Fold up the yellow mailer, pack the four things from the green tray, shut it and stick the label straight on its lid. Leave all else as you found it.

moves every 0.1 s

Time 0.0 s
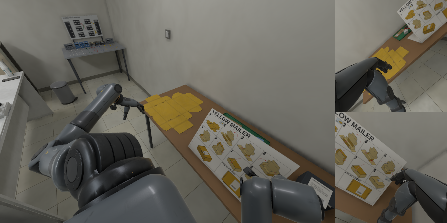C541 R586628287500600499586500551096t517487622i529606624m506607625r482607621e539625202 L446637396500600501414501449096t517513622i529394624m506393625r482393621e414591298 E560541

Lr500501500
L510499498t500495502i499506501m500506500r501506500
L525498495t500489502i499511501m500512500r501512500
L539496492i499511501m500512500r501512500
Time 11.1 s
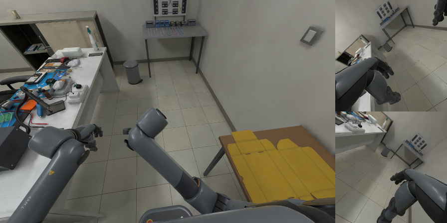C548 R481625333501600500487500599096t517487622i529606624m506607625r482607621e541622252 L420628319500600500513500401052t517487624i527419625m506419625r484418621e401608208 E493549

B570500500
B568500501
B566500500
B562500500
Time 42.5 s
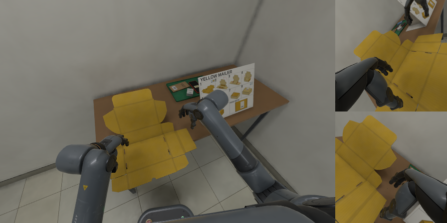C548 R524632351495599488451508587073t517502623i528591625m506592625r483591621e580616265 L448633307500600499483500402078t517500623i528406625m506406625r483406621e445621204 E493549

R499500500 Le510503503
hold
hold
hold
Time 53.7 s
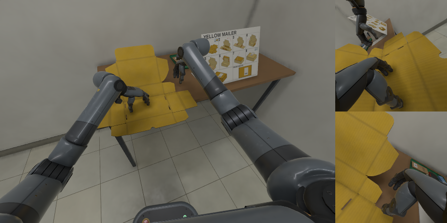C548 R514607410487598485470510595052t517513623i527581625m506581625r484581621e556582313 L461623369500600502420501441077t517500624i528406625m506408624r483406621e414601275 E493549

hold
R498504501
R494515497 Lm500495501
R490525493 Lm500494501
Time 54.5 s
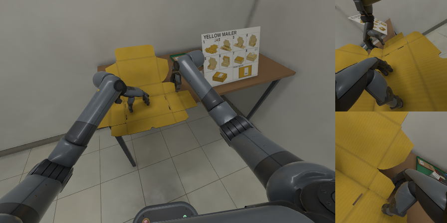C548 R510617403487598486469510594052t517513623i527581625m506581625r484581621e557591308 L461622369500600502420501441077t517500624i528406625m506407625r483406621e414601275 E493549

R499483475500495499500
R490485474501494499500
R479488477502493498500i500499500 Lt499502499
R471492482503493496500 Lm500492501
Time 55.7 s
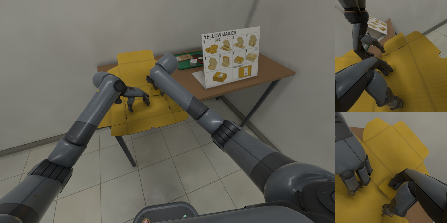C548 R487614392508600500455504589051t517512623i527580625m506581625r484581621e550593306 L461623369500600502420502441077t517500623i528406625m506407624r483406621e414601275 E493549

R505479498i500501500
R503474501
R502471503i500502500 Lt500503500
R502474498500499500500i500501500
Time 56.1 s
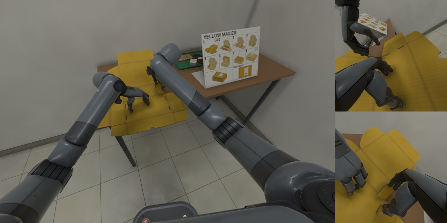C548 R489603391508600500456503590052t517512623i527581625m506581625r484581621e550590308 L461623369500600502420502440077t517500623i528406625m506406624r483406621e414602275 E493549

R503487481504496503500 Lm500490501
R505500464507494507500
R507507454508493508500e532539466
R507508450509492509500 Lt499504500
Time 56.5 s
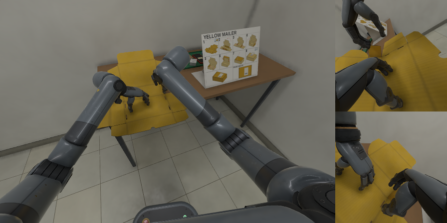C548 R490599378499599510449491586052t517512623i527581625m506581625r484581621e559600300 L461622369500600502420501441077t517500624i528406625m506407624r483406621e414601275 E493549

R506509448509491509500
R506509448509491509500
R506509449509491509500
R506512451509491510500
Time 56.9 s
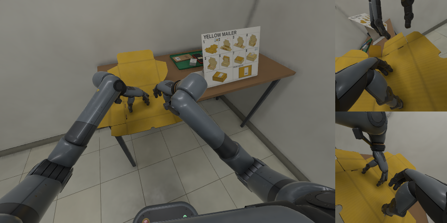C548 R493602355484596524441471576052t517512623i527581625m506581625r484581621e572614279 L461622369500600502420502441079t517501624i528406625m506406625r483406621e414601275 E493549

R504522457509491510500 Lt500499500i500502500m500498500
R502532467508492508500 Lt500493501i500505501m500502500
R499538481506493506500 Lt501488501i499507501m500504500
R497540493504495505500 Lm500503501
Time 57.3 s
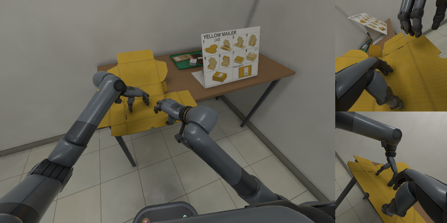C548 R493613341469589533437455564052t517512623i527581625m506581625r484581621e582619255 L461622369500600502420501440078t516501624i528408625m506407624r483406621e414601276 E493549

R497537499503497504500 Lt501489501
R498529500502497503500
R498517501 Lt501491501i500504501
Li500504500
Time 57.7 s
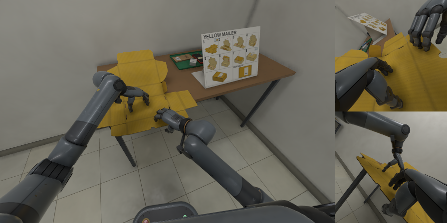C548 R493624340464587535437450559052t517512623i527581625m506581625r484581621e584618247 L461622369500600502420501441077t517501624i528408625m506407624r483406621e414601276 E493549

hold
hold
R494502512
R489500520 Lt500493500i500502500m500501500
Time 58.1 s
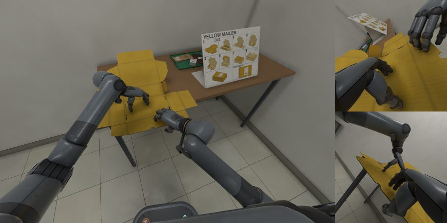C548 R492625341464587535437450559052t517512623i527581625m506581625r484581621e583619249 L461622369500600502420501441076t516500624i528409625m506407624r483406621e414601276 E493549

R489490519497500497500 Lt500494500i500501500
R493480513494500494500 Lt500495500
R495474514492502492500 Lt500496501i500500501m500501501
R494475519491504491500t499506500 Lm500501501
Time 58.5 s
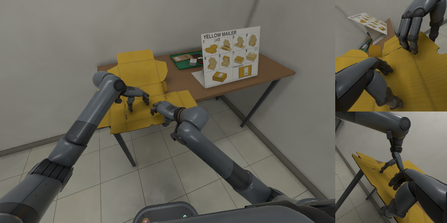C548 R488618347471591528434459563059t518506623i527581625m506581625r484581621e578618263 L461622369500600502420501440077t516500624i528409625m506406624r483406621e414601276 E493549

R493478524492507492500t498509500 Lt500498500i500499500m500500501
R492483528493509493500t498511500
R493488530495512495500t498512500 Lt500494500i500501499m500502500
R494492532497514497500t498512500 Li500502500
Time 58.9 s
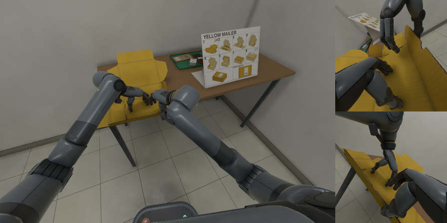C548 R486610357483596521440473575056t517508623i527581625m506581625r484581621e569615279 L461622369500600502420501440077t516500623i528408625m506406624r483406621e414601276 E493549

R495498531498515499500t498512500 Lt500495501i500501501m500501501
R495503531499515499500 Lt500496501i500500501
R495508528499512499500t499510500 Lt500497501
R496509521500507500500 Lt500498500m500501500
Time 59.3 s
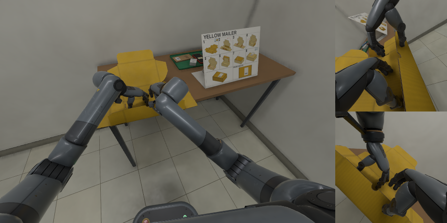C548 R484611368489597521456476587052t516512624i527581625m506581625r484581621e560612286 L461622369500600502420501440076t517500624i528408625m506406624r483406621e414601276 E493549

R500502503501500500500
R503495485501492500500t500509499 Lt500494500i500501499m500502500
R505496475502487501500 L499514499498500501500t500495501i500501500
R506501472502484501500t501505499 Lt500496501i500501500m500501501
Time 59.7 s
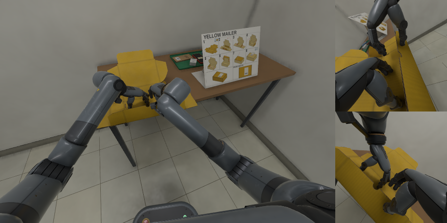C548 R485609364487597522449474582047t515518623i527581625m506581625r484581621e563613283 L461622369500600501420501440077t516500623i528408625m506406624r483406621e414601276 E493549

R505508471502484502500t501502500 Lt500497500i500499500
R507512474502486502500t501499500 Lt501498500
R516510488500493501500t501497500
R527506503498501499500t501494500 Lm500500501
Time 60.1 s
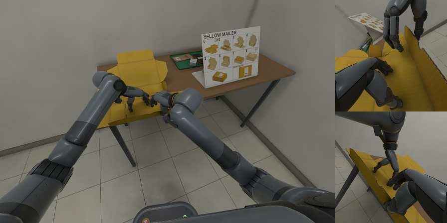C548 R489612353481596522436471571046t516519623i527581625m506581625r484581621e573616275 L461622369500600502420501440077t516500623i528408625m506406624r483406621e414601276 E493549

R535505511497506498500t500494500 Lt500499501
R539505513496508498500
R539505514497508498500 Lt500499500
R536505514497508498500
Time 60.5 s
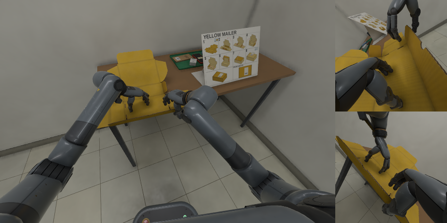C548 R505614358485597520443475578051t517513623i527581625m506581625r484581621e579615272 L461622369500600502420501440076t516500624i528409625m506407624r483406621e414601276 E493549

R531506515497507498500
R524506514498505498500
R513505510
R504502505499501499500
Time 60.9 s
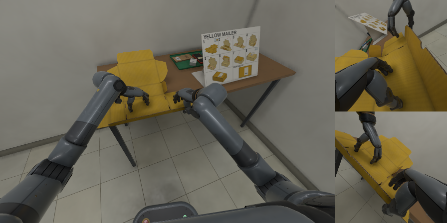C548 R516615363489598518448479583052t517513623i527581625m506581625r484581621e583613271 L461622369500600502420501440077t516501623i528408625m506407624r483406621e414601275 E493549

hold
hold
R496496513500501500500
R492491525 Li500498500
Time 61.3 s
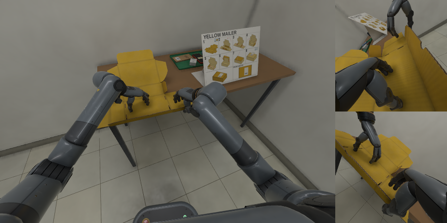C548 R515615365489598518449479584052t517513623i527581625m506581625r484581621e582613273 L461622369500600502420501440077t516501623i528408625m506406624r483406621e414601276 E493549

R484488526499502499500
R477488520498504499500
R471489512496504502500
R468492504495504504500
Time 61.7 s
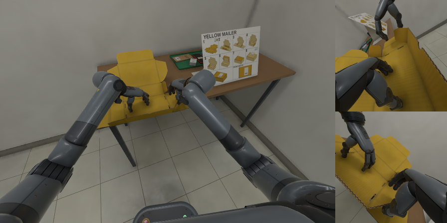C548 R507609372490598515453482586053t515511623i527581625m506581625r484581621e574610285 L461622369500600502420501440077t516501623i528408625m506406624r483406621e414601275 E493549

R469497494494503505500t502502501
R472502487494502506500
R478508482496501505500
R484512479497501503500t503502500
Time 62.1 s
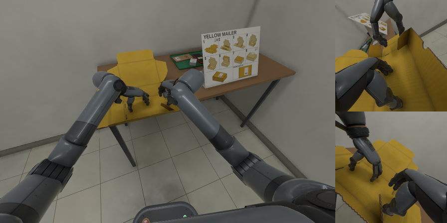C548 R495609367483598508457485589051t516513624i527581625m506581625r484581621e567611285 L461622369500600502420501440077t516501623i528408625m506406624r483406621e414601275 E493549

R491514481
R496512486t502500500
R499503497t501498500
R500491508
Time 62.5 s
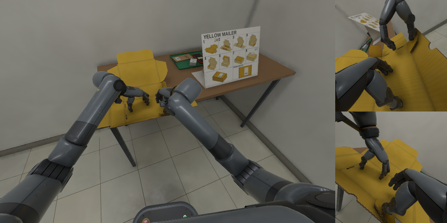C548 R492612360482598507458486589050t518515624i527581625m506581625r484581621e567614281 L461622369500600502420501440077t516500623i528408625m506406624r483406621e414601275 E493549

R500480512t500497500
R500474509
R500471508t499498500
R500472507499499499500t499499500
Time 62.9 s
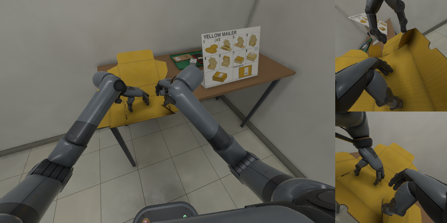C548 R493602364482598507458486589052t518512624i527581625m506581625r484581621e564610288 L461622369500600502420501440077t516501623i528408625m506406624r483406621e414601275 E493549

R504480502497496494500t499500500
R508489496494494489500
R511494493493493486500
R511495493493493486500
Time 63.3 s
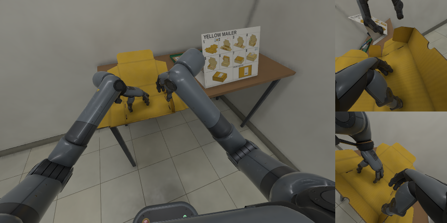C548 R496595362495600500450498586052t517512624i527581625m506581625r484581621e564604296 L461622369500600502420501440077t516501623i528408625m506406624r483406621e414601275 E493549

R507498497496495491500
hold
R500501502
R499501502499500500500
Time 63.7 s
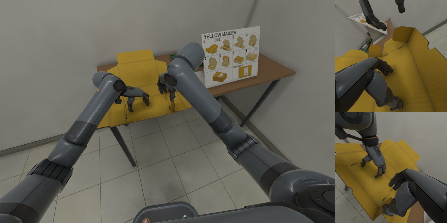C548 R498594360503600496446505584052t517512624i527581625m506581625r484581621e564601298 L461622369500600502420501440077t516501623i528408625m506406624r483406621e414601275 E493549

hold
R499503501t500497500i500503500m500503500r500503500
R498508498499498499500t500492500i501508500m500509500r499509500
R496514495498495498500t500486500i501513500m500514500r499514500
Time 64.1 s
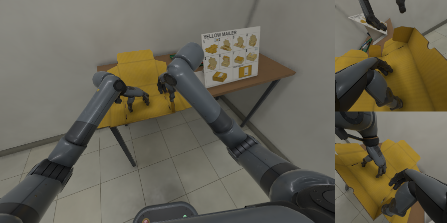C548 R498595360503600495445506584058t517510624i527584625m506584625r484584621e564602298 L461622369500600502420501440077t516501623i528408625m506406624r483406621e414601275 E493549

R495518493497493498500t500484500i501514500m500515500r499515500
R495519492497493498500i501510500
R495519492498494498500
R495518492498494498500i500502500m500502500
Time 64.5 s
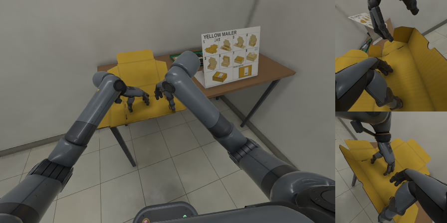C548 R496602355507599493438510578088t517494624i528598625m506598625r483598621e565604295 L461622369500600502420501440077t516501623i528408625m506406624r483406621e414601275 E493549

R495516493497494499500
R496515494497495499500
R496514495498495499500
R496514497499496499500
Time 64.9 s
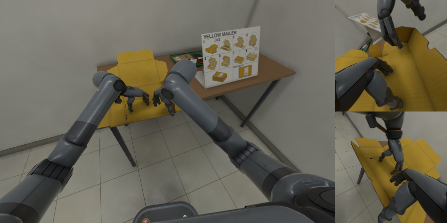C548 R495608352510599490432514572089t517494624i528599625m506599625r483599621e565606293 L461622369500600502420501440077t516501623i528408625m506406624r483406621e414601275 E493549

R496520502500498501500
R497526509502499502500
R495519518499500499500
R493509524495500495500
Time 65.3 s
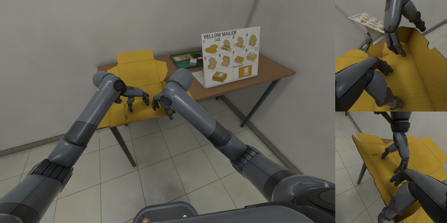C548 R493617355510599491430514570089t517494624i528599625m506599625r483599621e565607292 L461622369500600502420501440077t516501623i528408625m506406624r483406621e413601275 E493549

R492502524491500492500
R494503520488500489500t499504501
R497509513488500488500t498507501
R499514507489500489500t498509502
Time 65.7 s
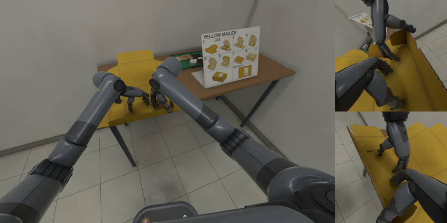C548 R491617361524594476434534567095t518487622i528599625m506599625r483599621e556598303 L461622369500600502420501440077t516500623i528408625m506406624r483406621e414601276 E493549

R500513504493500493500t498511502
Rt498513503
Rt499513502
Rt500512502m500501500
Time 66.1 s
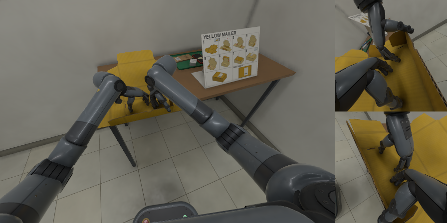C548 R491617362529591471436541565092t516490622i528599625m506599625r483599621e554595305 L461622369500600502420501440077t516500623i528407625m506406624r483406621e414601276 E493549

R501510502t500513503
Rt500512503
Rt500512503
R501511502t500514503m500501500
Rt501515503
Rm500502500
Rt501516503
Rt501517503
hold
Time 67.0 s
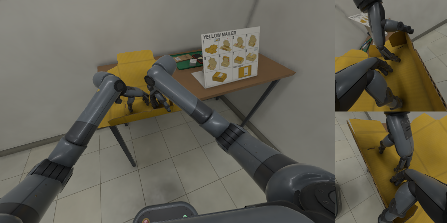C548 R491617362530591471436542565091t516492623i528599625m506599625r483599621e553595306 L461622369500600502420501440077t516500623i528407625m506406624r483406621e414601276 E493549

Rt501517504 L499511500
L499496500t501501501i500499500m500500501r500499500
R501511502t502518504 L499479499498500500500t501503501i500497500m500499501r500498500
Rt502519503 L497462498499496500500t500504500i500497500m500498500r500497500
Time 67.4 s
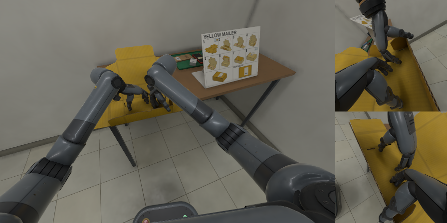C548 R491617362529591471436541564083t516498625i528598625m506598625r483599621e554595305 L460616368500600501420500439080t517502624i528405625m506405625r483405621e413600276 E493549

R502510501t503516502 L494455497499491500500i500497500
Rt502507500i500503499m500504500 L491464493499486500500
Rt501501500 L488475491499482500500
R502509500t500497499i500504499 L487483490499480500500
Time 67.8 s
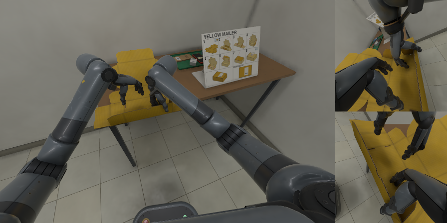C548 R491618362529592472435540565073t518508626i528597625m506598625r483599621e554596304 L456601364500600500436500423085t516504624i528403625m506403624r483403621e410598276 E493549

R502510500t500494499 L487486491500481500500
Rt499492499m500505500 L488487490500481500500
Rt499492499i500505499 L488487490500481500500
Rt499492499m500506500 L487487491499481501500
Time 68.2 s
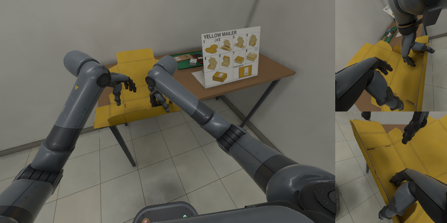C548 R491618362528592472435540565082t518499625i528597625m506598625r483599621e554596304 L451595359500600501460501408085t516504624i528403625m506403624r483403621e408600273 E493549

R502510501t499494499 L488487492499482501500
Rt499495499i501506499 L493493495499489500500
Rm500507500
Ri501507499
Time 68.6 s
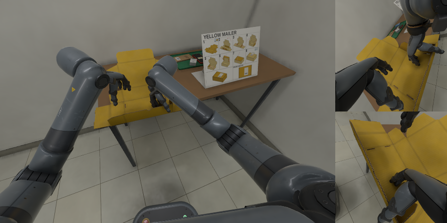C548 R491618362528592472435539565088t517493623i528597625m506598625r483599621e554596304 L448592356500600500473500404085t516504624i528403625m506403624r483403621e408600272 E493549

Rm500507499 L500502503500500500500
hold
Rt499501499i501508497m500507499
Rt499501500
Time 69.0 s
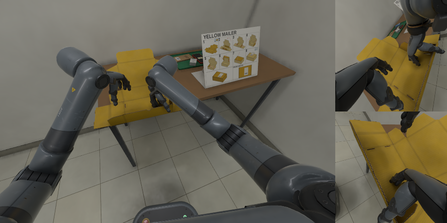C548 R491618362528592472435539565089t517493623i528597625m506599624r483599621e554596304 L448592357500600500474500404085t516504624i528403625m506403624r483403621e408600272 E493549

Rt499502500i501509497m500506500
L500502503
L499503504
L499503505
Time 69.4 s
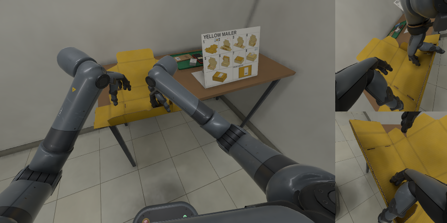C548 R491618362528592472435539565089t517493623i528598625m506599624r483599621e554596304 L448592357500600500473500404085t516504624i528403625m506403624r483403621e408600272 E493549

Rt499502501i501509498
hold
Ri501510498
Ri501510497m500506501
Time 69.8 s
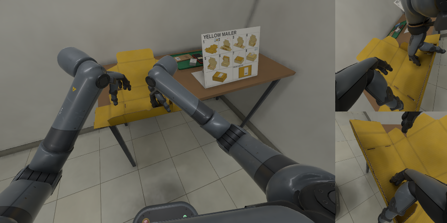C548 R491618362528592472435540565089t516493623i528598626m506600624r483599621e554596304 L448592357500600500473500404085t516504624i528403625m506403624r483403621e408600272 E493549

L499503502t500498500i500501500m500502500r500501500
Rm500504501 L493506492503495500500t500493500i499507500m500508500r501507500
Rt501506501i500498500m500500501r500496500 L485510478507489499500t500488500i499511500m500512500r501512500
Rt501513502i500494501m500498500 L481512470510486499500t500488500i499511500m500512500r501512500
